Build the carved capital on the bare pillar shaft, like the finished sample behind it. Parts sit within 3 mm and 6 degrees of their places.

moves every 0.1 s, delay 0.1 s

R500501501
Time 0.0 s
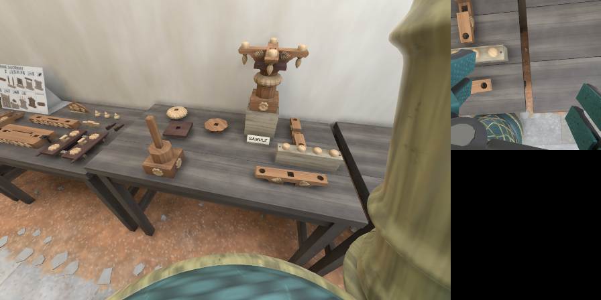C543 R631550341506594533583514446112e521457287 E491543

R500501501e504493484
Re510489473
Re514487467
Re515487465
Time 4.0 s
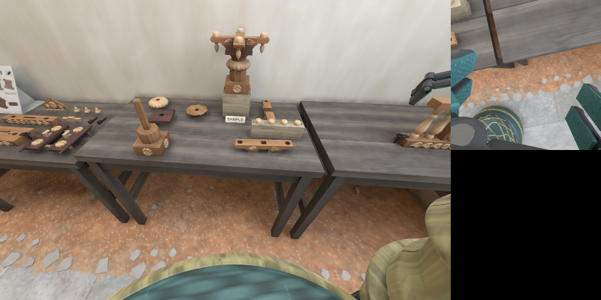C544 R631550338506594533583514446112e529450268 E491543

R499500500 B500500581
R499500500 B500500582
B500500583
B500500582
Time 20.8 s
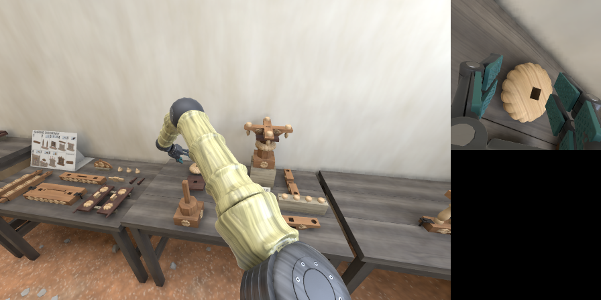C531 R431662496537577552588453506066e467546385 E442531

R505516504
R503509502
hold
hold
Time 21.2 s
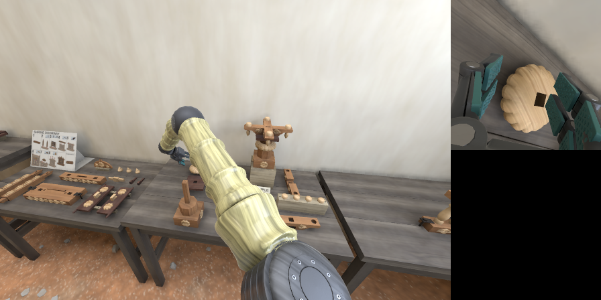C531 R433668498538577551588453504066e467554387 E442531

hold
R504507499
R508515500
R509518501
R508516501e498509501
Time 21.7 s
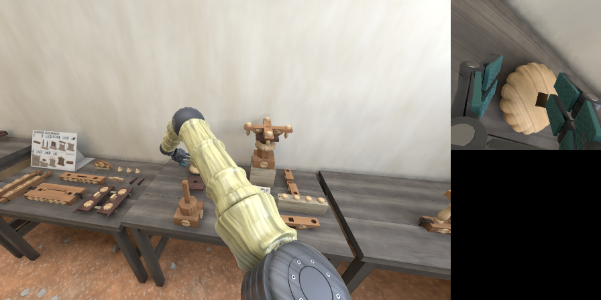C531 R435671498538577551588453504066e467556388 E442531

R506512499
R504508498
R503505499
R504505500
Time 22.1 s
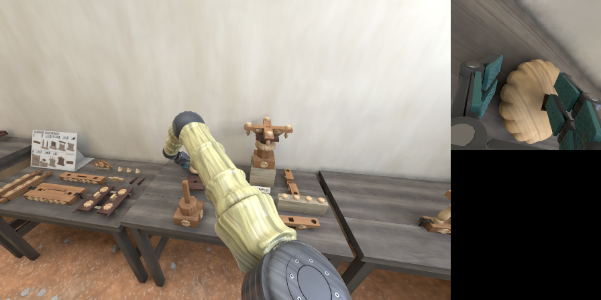C531 R437677498538577552588453504066e467559388 E442531

hold
hold
R499498499501500500460
R500499499501500500460
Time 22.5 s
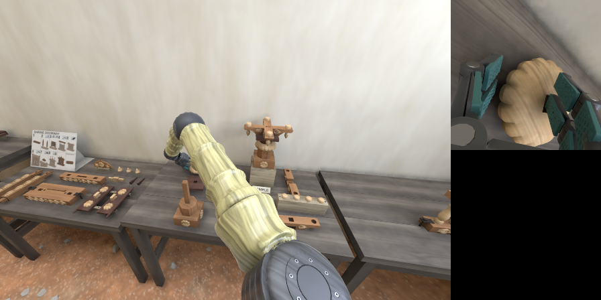C531 R438679498538577552588453505066e467560388 E442531

R500499499500500499460
R500500499500500500490
R500500500500500500490
R500500500500500500490
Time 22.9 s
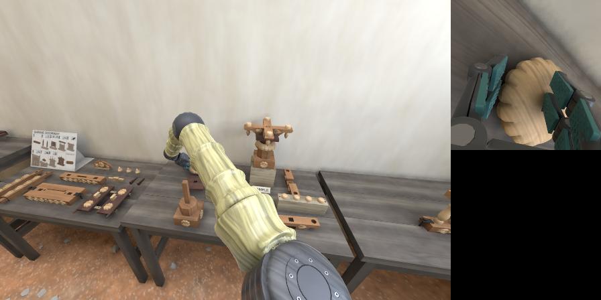C531 R438679498538576552588453504055e466560388 E442531

hold
hold
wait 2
R499489498
R498477495500499500500
